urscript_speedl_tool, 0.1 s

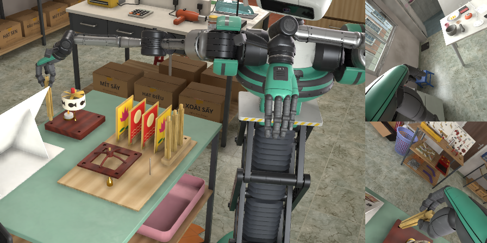R -511 847 1740, -2 100 -4, -92 0 39, 14, tips 16 32 124, 24 61 125, 6 60 125, -10 43 56, -22 41 51. L 228 573 1010, 0 100 0, 10 0 100, 96, tips 15 12 123, 21 -106 124, 4 -106 125, -13 -107 122, -28 -104 102. Base. Camera 1056, 2 50 87, 100 -3 0

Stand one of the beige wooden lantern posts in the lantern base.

speedl(in_tool([0.000, 0.000, 0.000, 0.00, 0.00, 0.00]), a=5) # right
rq_move(255) # right
set_thumb([0.000, 0.000, 0.000]) # right
set_index([0.000, 0.000, 0.000]) # right
set_middle([0.000, 0.000, 0.000]) # right
set_ring([0.000, 0.000, 0.000]) # right
set_little([0.000, 0.000, 0.000]) # right
speedl(in_tool([0.000, 0.000, 0.000, 0.00, 0.00, 0.00]), a=5) # left
rq_move(0) # left
set_thumb([0.000, 0.000, 0.000]) # left
set_index([0.000, 0.000, 0.000]) # left
set_middle([0.000, 0.000, 0.000]) # left
set_ring([0.000, 0.000, 0.000]) # left
set_little([0.000, 0.000, 0.000]) # left
set_base([0.000, 0.000, 0.00])
